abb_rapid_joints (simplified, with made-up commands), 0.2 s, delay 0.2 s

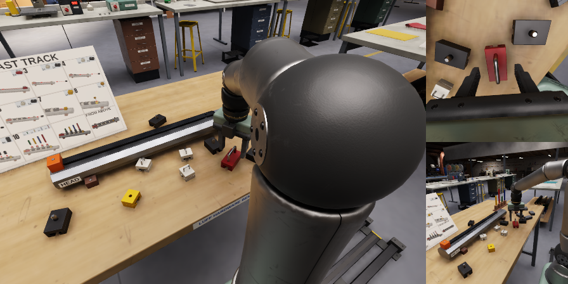R joints 22 -1 -5 115 0 66 34, 373 -168 904, 0 0 -100, -87 -49 0, 59. Torso joints 309. Base. Head -30 41. Camera 6 108 1329, 66 -37 -66, -49 -87 0
MoveAbsJ [22.0,-1.2,-4.8,115.4,0.0,65.9,33.8], v10, fine, tool0;
g_MoveTo 59.5;
Set_torso [309.4];
Set_base [0.0,0.0,0.0];
Set_head [-29.7,40.9];

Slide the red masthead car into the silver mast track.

MoveAbsJ [22.0,0.8,-4.9,119.2,0.2,60.1,33.3], v80, fine, tool0;
